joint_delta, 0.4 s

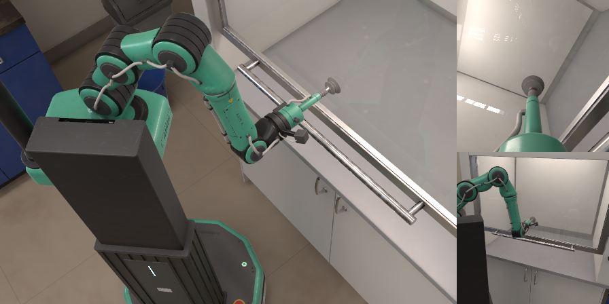R joints 103 33 18 116 -59 -83 -108, 166 -511 1268, 71 -71 0, -34 -34 -88, 0. Torso joints 923. Camera -702 -487 2289, 53 17 -83, 13 -98 -12

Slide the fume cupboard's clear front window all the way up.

R493345444564484575621500
